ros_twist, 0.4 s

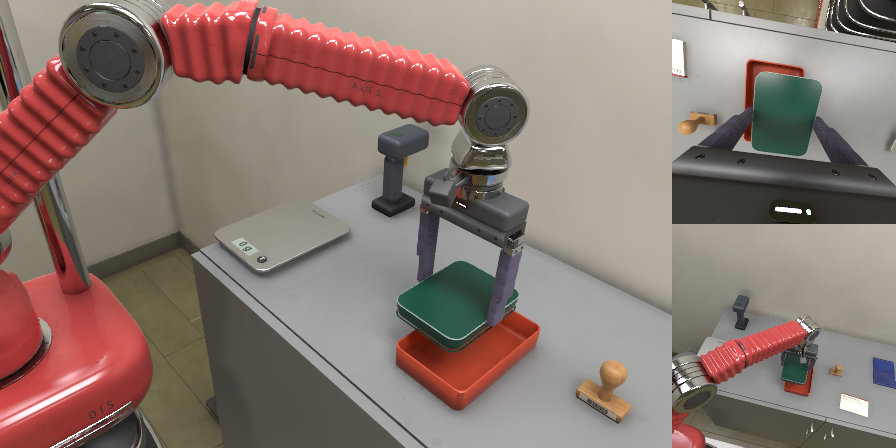R 470 527 100, 0 -1 -100, -100 0 0, 112. Camera 812 1 591, -64 56 -53, 66 76 0

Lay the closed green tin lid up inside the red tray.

twist: {linear: {x: 0.055, y: 0.000, z: -0.039}, angular: {x: 0.00, y: 0.00, z: 0.00}}
gripper: {position: 0.102}
